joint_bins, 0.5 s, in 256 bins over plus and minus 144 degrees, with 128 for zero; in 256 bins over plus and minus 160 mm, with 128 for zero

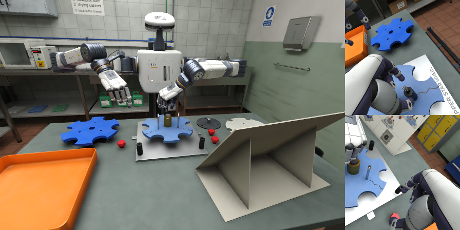R joints 100 61 -85 108 99 -63 16, 531 -193 181, -9 15 -98, 82 57 1, 35, tips 15 12 124, 15 81 125, 7 44 74, -10 40 66, -22 39 59. L joints 95 31 -90 97 122 -63 -23, 457 -7 123, -26 0 -97, -4 100 1, 23, tips 15 -20 124, 15 -73 125, 7 -43 74, -10 -40 66, -21 -39 59. Torso joints 619. Base. Camera 1155 -106 420, -88 17 -44, 17 98 3

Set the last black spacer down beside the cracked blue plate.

128 128 128 128 128 128 128 94 128 128 128 128 128 128 128 128 128 128 128 128 128 128 128 127 128 126 128 127 130 127 61 128 128 128 128 128 128 128 128 128 128 128 128 128 128 128 128 128 128 128
